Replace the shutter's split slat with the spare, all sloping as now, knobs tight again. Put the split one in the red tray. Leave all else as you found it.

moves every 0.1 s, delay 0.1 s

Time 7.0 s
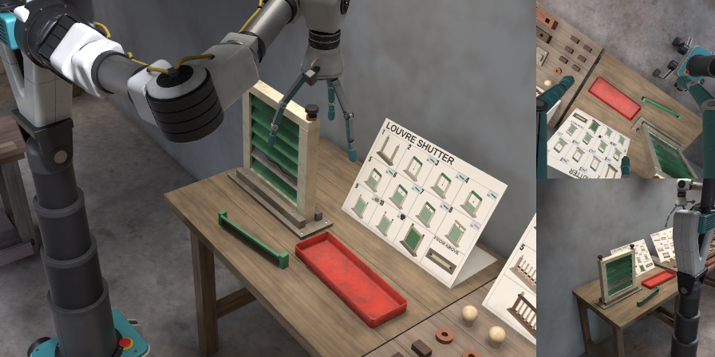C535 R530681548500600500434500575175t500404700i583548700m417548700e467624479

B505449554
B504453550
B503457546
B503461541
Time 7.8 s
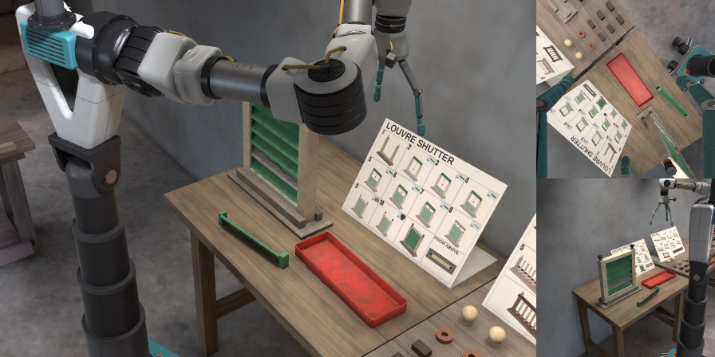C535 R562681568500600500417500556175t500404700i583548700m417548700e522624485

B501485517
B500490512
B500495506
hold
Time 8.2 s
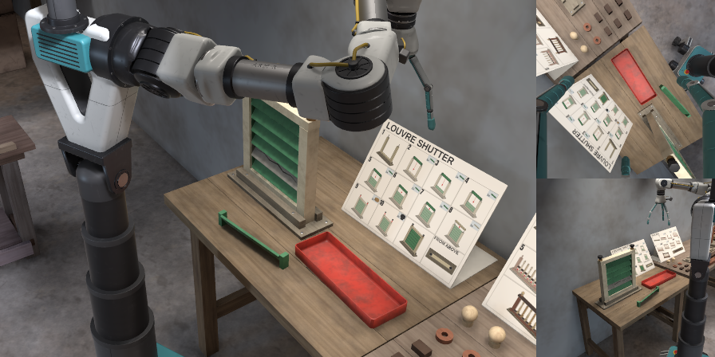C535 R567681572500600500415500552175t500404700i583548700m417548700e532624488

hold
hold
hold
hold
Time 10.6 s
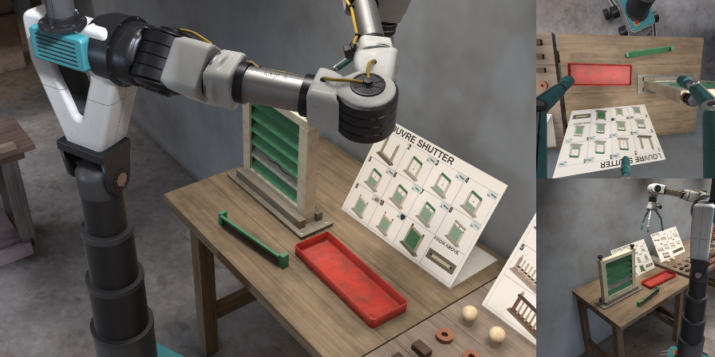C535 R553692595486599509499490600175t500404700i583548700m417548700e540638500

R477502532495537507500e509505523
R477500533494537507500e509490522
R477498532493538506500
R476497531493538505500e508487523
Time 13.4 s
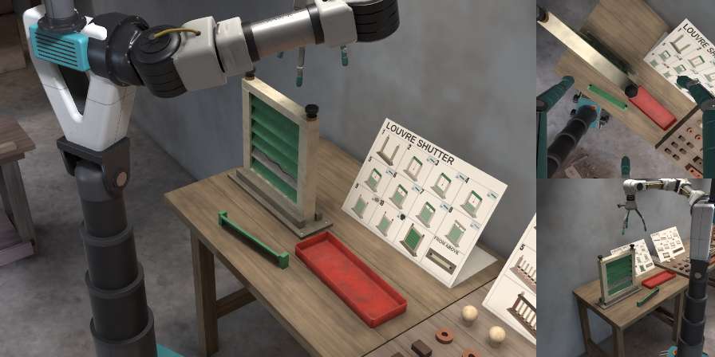C535 R526682634499600500570500428175t500404700i583548700m417548700e545612545

hold
hold
hold
hold
R500507500t500505500i495497500m505497500
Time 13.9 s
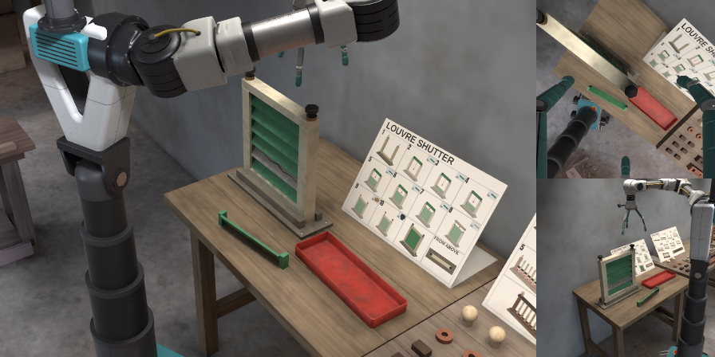C535 R526682634500600500569500427175t500404700i583548700m417548700e545612545

R502517499500501500500t500511500i491495500m509495500
R505535498500502500500t500512500i490494500m510494500
R507546498500503500500t500511500i491495500m510495500e504517496
R507546498500503500500t500511500i490495500m510495500e504518496
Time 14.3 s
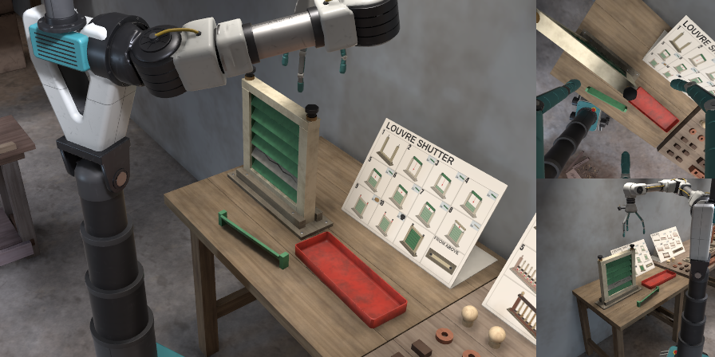C535 R527689634500600500568500427156t500416700i573542700m427542700e545614544

R505536499500503500500t500511500i490495500m509495500e503514497
R502521499t500511500i491494500m509494500
Rt500511500i491494500m509494500
R499502499t500511500i491494500m509494500
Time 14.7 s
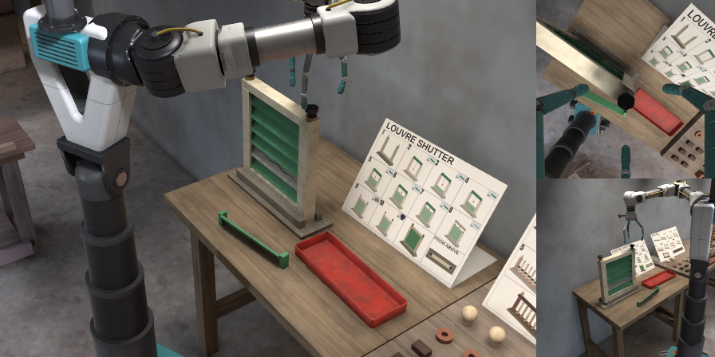C535 R530700634500600500566500425128t500430700i561535700m439535700e546619544

Rt500511500i490495500m510495500
Rt500511500i490495500m510495500
Rt500511500i490494500m510495500
Rt500512500i490494500m510494500
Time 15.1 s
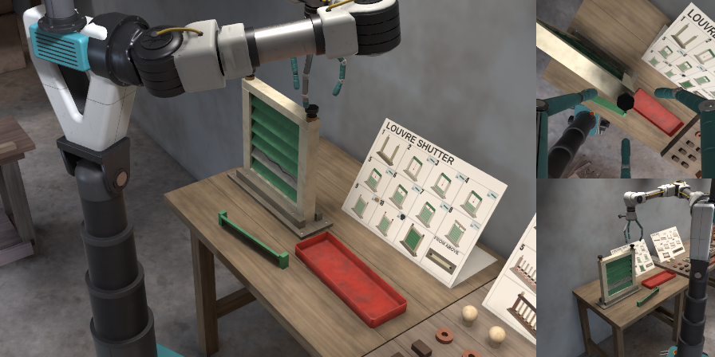C535 R530701634500600500566500424099t500445700i549529700m451529700e546619544

Rt500512500i490494500m510494500
Rt500512500i490494500m510494500
Rt500512500i490494500m510494500
Rt500505500i490494500m510494500
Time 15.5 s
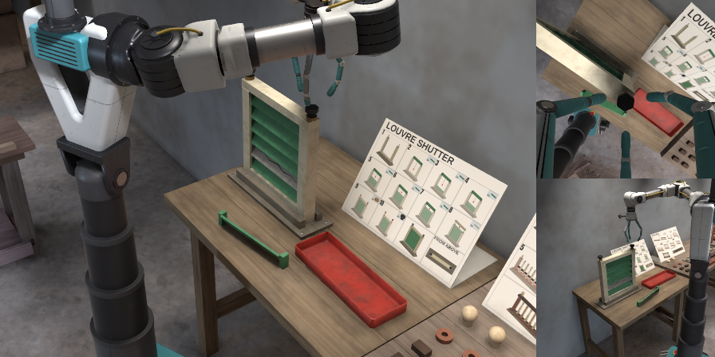C535 R530701634500600500566500425070t500460700i536521700m464521700e546619544

Rt500505500i495497500m505497500
R498501500t500506500i495497500m505497500
R498505500i496498500m504497500
R498512500t500505498i492496498m507495498
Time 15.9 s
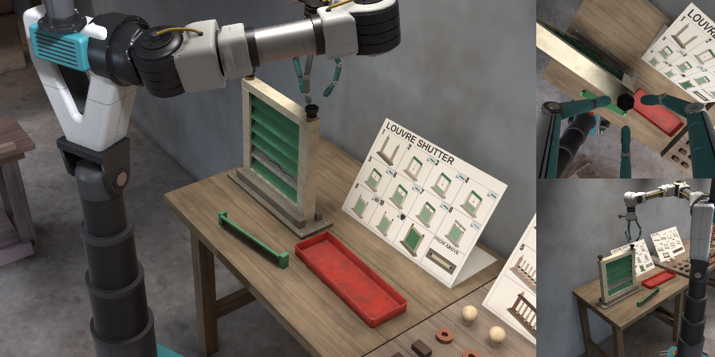C535 R530701634500600500566500425052t500469700i528516700m472517700e546619544

R499519499t500517495i477487493m522487493
R498523499500500499500t500499500i500499500m501500500
R498522499t500496502i506503502m495504502
R498517500
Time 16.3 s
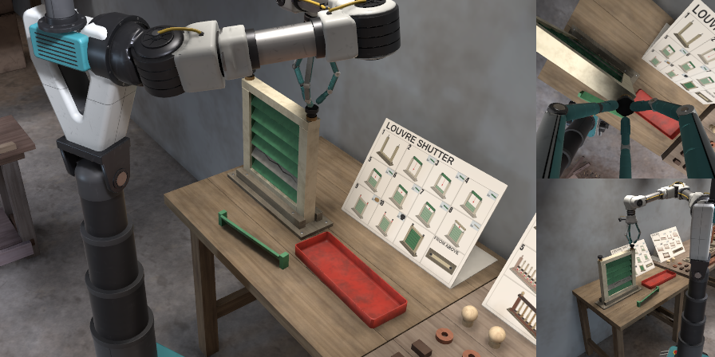C535 R530707634500600500566500425029t500476698i517509697m483510697e546621545

R498510500
Rt500499500
Rm499500500
Rt500505500i496498500m504497500
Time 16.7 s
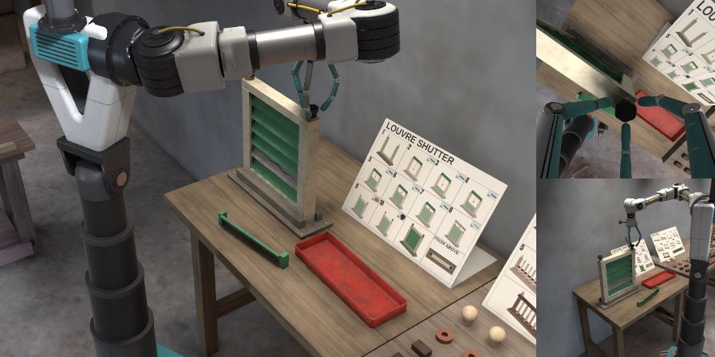C535 R530711634500600500566499425045t500471700i525514699m475515699e547623545

Rt500512500i491495500m509494500
Rt500505499i494497499m506496499
R499498500t500519494i475486491m524486491
Rt500534485i457475477m542476478
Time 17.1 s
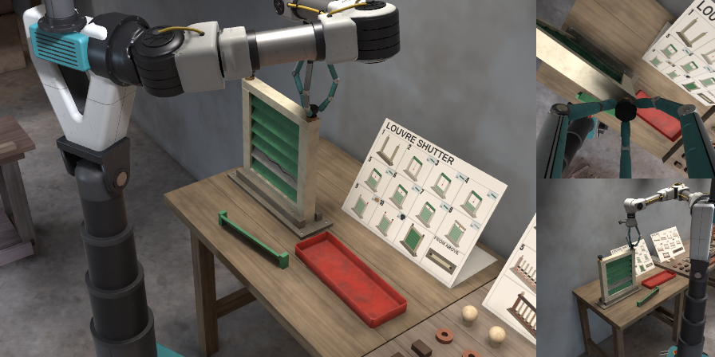C535 R530711634500600500566499425032t500477699i520511699m481511699e547623545

Rt500546477i444468464m555469465
Rt500545478
Rm553468466
Rt500543480
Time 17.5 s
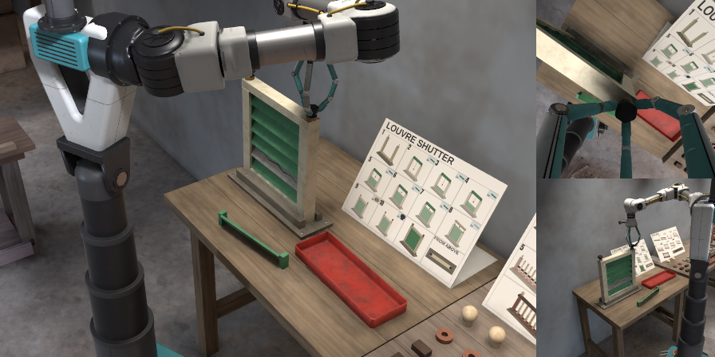C535 R530712634500600499566499425027t500481697i518510698m483511698e547624545

hold
hold
R499497499501477500500e500499497
R499497499501454500500
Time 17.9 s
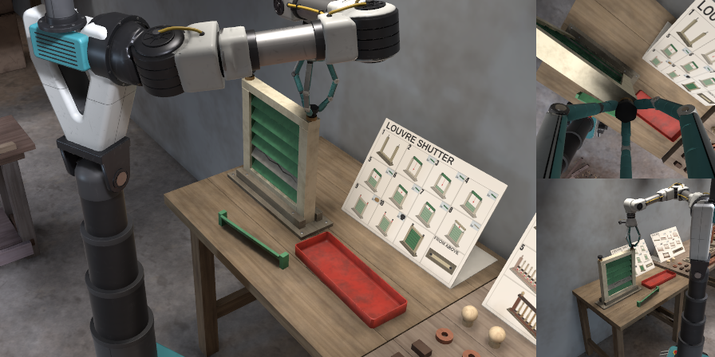C535 R530712634500600499566499425027t500481697i518510698m483510698e547623545

R499497499500436500500
R499497499500429500500i448466465m555470465e500501499
R499497499500427500500
R499497499500426500500
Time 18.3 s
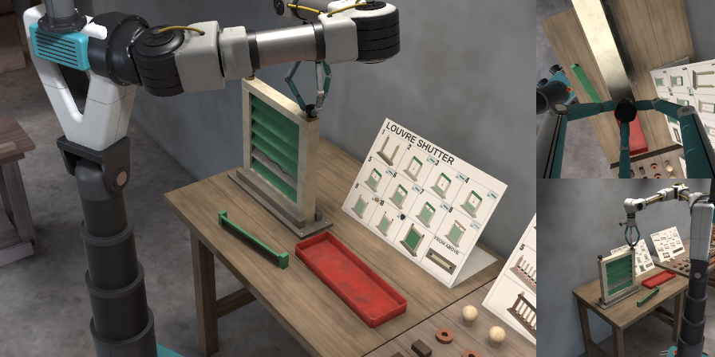C535 R530712634501600500599499484027t500481697i516511698m482509698e547624545

R499497499500426500500
R499497499500427500500e500500498
R499497499499427500500
R499497499499427500500
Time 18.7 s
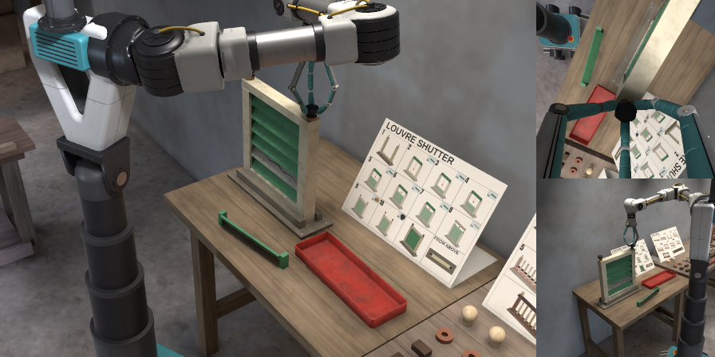C535 R530711634501600500578499563027t500481697i517511698m482509698e547624545

R499498500499427500500
R499498500500427500500t500542480i448465465m555470465e500501499
R499498500500427500500
R499497500499427500500
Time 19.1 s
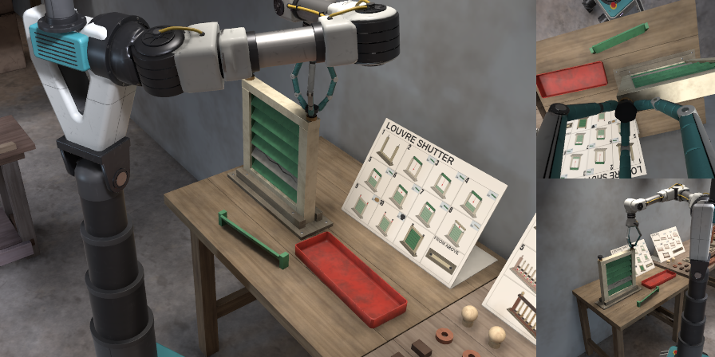C535 R530711634501600500506499600027t500481697i517511698m483509698e547625545

R499498500499427500500
R499498500499426500500e500501501
R498498499499426500500
R498498499500427500500
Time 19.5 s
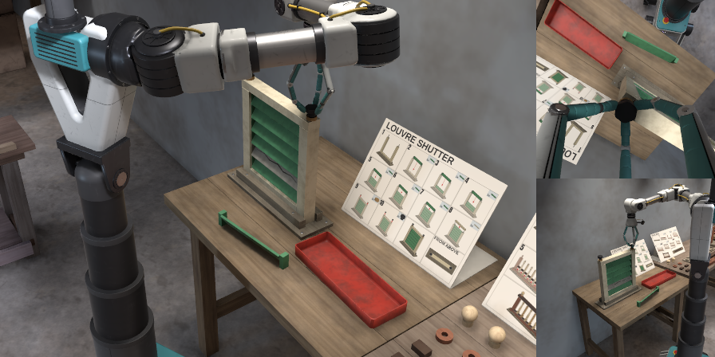C535 R530711634500600500430500572027t500481697i517511698m483510698e547625545

R498498499500427500500e500500499
R498498499500427500500
R498498499500427499500
R498498499500427499500t500542481i449464465e500501500
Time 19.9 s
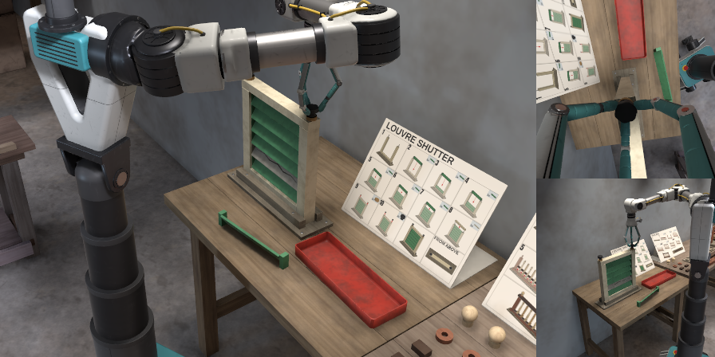C535 R530711634500600500400500497027t500481697i517511698m482510698e547625544

R498498499500427499500
R498498499500426499500
R498498499500426499500e500501499
R498498499500427500500
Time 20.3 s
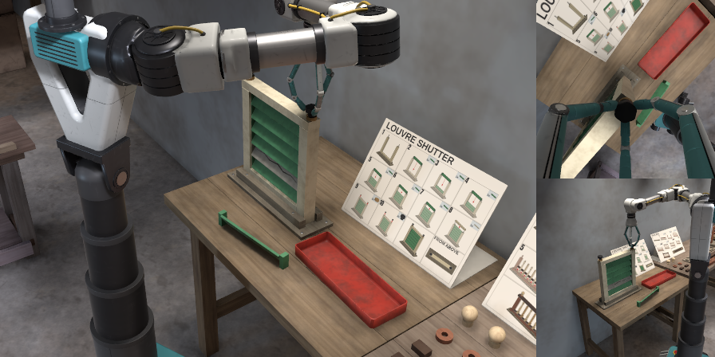C535 R530711634500600500435500424027t500480698i517510698m483509698e547626545

R498498499500427500500
R499498499500431500500t500533487i459472477m544477477e500501499
R499497499500450499500t500511497i485490495m516492495
R499497499500476499500t500499500i500500501m499500500
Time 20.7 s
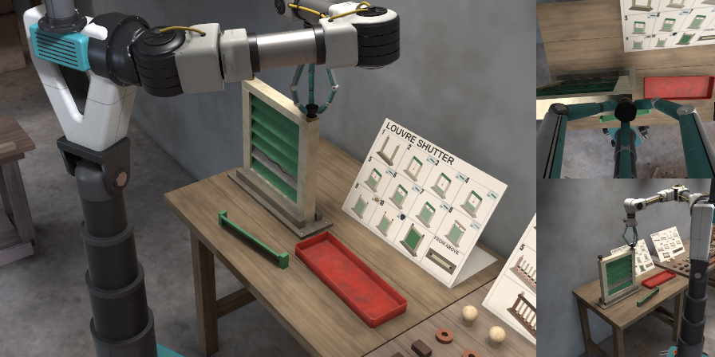C535 R530711634500600500510500401027t500480698i517510698m482510698e547626545

R498497499500512500500t500499500i501501500
R498497500501542500500t500499500i501501500m499501500
R498498500501562500500t500499499i501501499m499501499e500499498
R499498499500570500500t500498499i502501499m498501499
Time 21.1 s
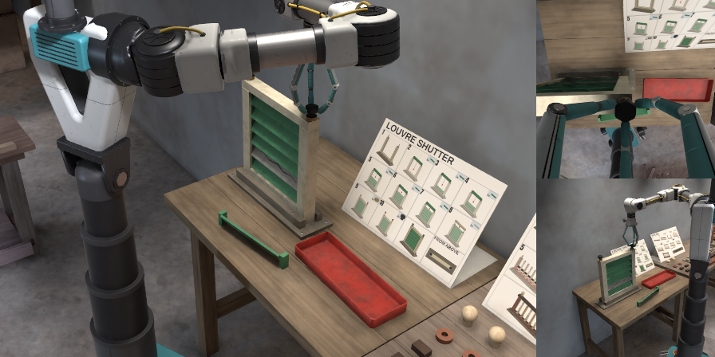C535 R530711634500600500496500400033t500477698i520512699m480511699e547626545

R499499499500572500500m498501500
R498499500500573500500t500499500e500500499
R498499500500573499500t500499501i502501501m498501501
R498498500500573499500t500498502i502502501m498501501
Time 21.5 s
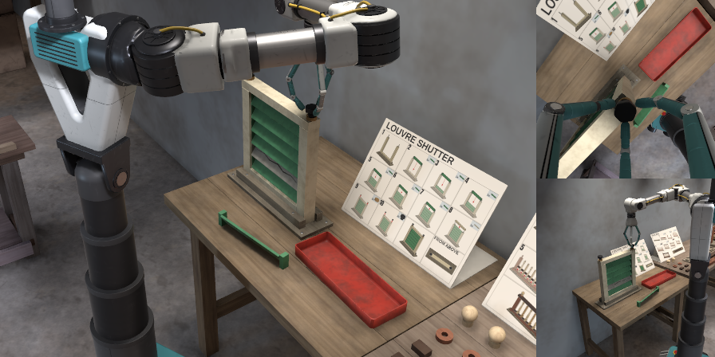C535 R530711634500600500424500435037t500475697i521512698m478512699e547626544

R498498500500573500500t500498502i502502501m498502501e500499499
R498499500500573500500t500498501i502501500
R499499500500573500500
R498499500500573500500i501500500e500499498
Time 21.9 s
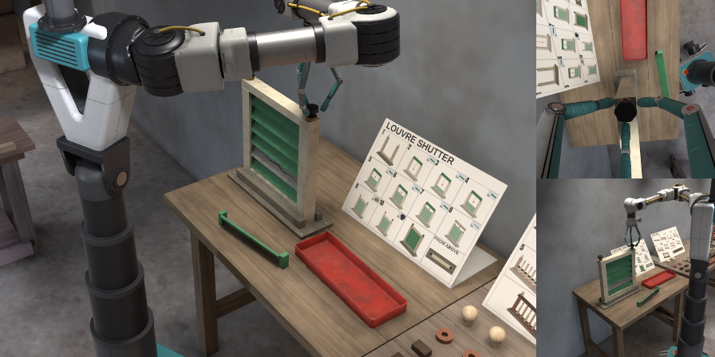C535 R530711634500600500401500512042t500473699i524514699m476514700e547625545

R498498500500573500500
R498498499500573500500
R498499499500573500500e500499498
R499499499500573500500
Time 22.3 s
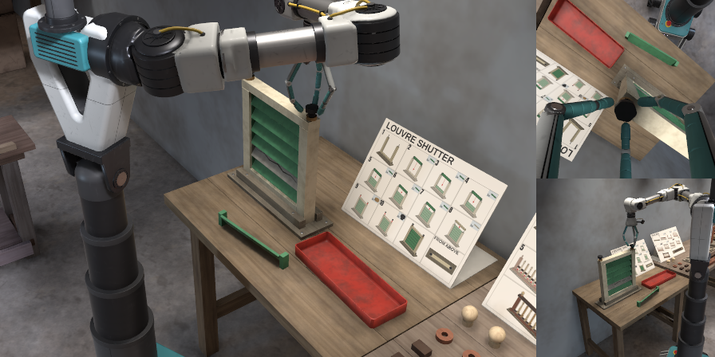C535 R530711634500600500442500581043t500472699i524514699m476514700e547625545

R499499500500573499500
R498499500500573499500e500499499
R498499500500573500500
R498498500501574500500e500498497
